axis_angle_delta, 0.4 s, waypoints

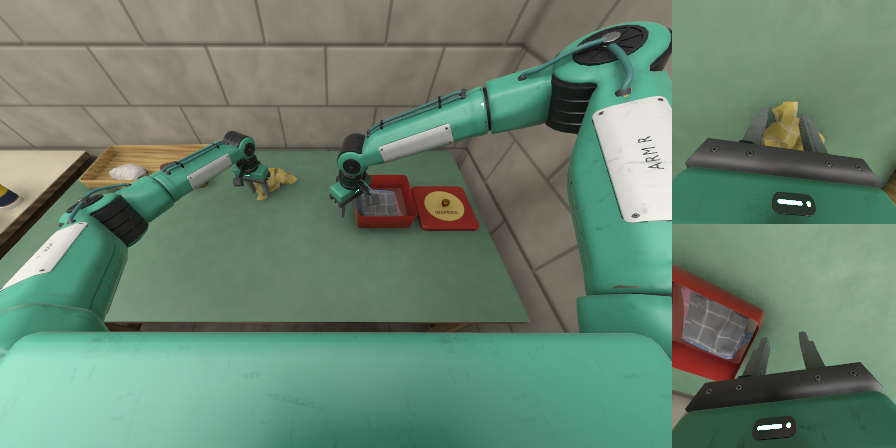R 564 -35 133, 5 3 -100, -65 76 -1, 44. L 727 292 40, 5 -2 -100, 26 97 -1, 46. Base. Head 0 54. Camera 130 1 665, 58 0 -82, 0 -100 0

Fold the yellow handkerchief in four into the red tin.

right position: 0.0 0.0 0.0
left position: 0.6 -0.1 -1.4; rotation: 0.14 -0.05 0.99 6.3; gripper: 3.6
base: 0.0 0.0 0.0
